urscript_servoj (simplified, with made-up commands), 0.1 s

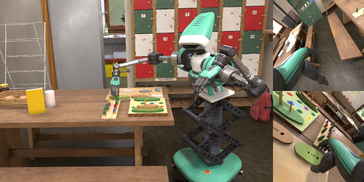R joints 99 54 -94 57 128 -70 -78, 620 -351 44, 1 -1 -100, 32 95 0, 70, tips 15 4 125, 21 89 126, 4 89 125, -12 90 122, -28 91 108. L joints -26 71 85 105 88 -98 -4, 374 544 285, -1 0 -100, -100 0 1, 96, tips 15 12 123, 21 -106 124, 4 -106 125, -13 -107 122, -28 -104 102. Torso joints 153. Base. Camera 1088 1705 693, -28 -92 -29, -95 30 -3
right: servoj([1.7339, 0.9498, -1.6458, 1.0030, 2.2386, -1.2179, -1.3551])
right: rq_move(70)
right: set_thumb([0.015, 0.004, 0.125])
right: set_index([0.021, 0.089, 0.126])
right: set_middle([0.004, 0.089, 0.125])
right: set_ring([-0.012, 0.090, 0.122])
right: set_little([-0.028, 0.091, 0.108])
left: servoj([-0.4546, 1.2423, 1.4797, 1.8291, 1.5323, -1.7136, -0.0711])
left: rq_move(0)
left: set_thumb([0.015, 0.012, 0.123])
left: set_index([0.021, -0.106, 0.124])
left: set_middle([0.004, -0.106, 0.125])
left: set_ring([-0.013, -0.107, 0.122])
left: set_little([-0.028, -0.104, 0.102])
set_torso([0.153])
set_base([0.000, 0.000, 0.0000])

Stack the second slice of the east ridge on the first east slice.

right: servoj([1.7420, 0.9392, -1.6948, 0.9909, 2.2751, -1.1987, -1.3758])
right: rq_move(69)
right: set_ring([-0.012, 0.089, 0.122])
right: set_little([-0.028, 0.091, 0.109])
left: servoj([-0.4538, 1.2434, 1.4810, 1.8278, 1.5328, -1.7149, -0.0712])
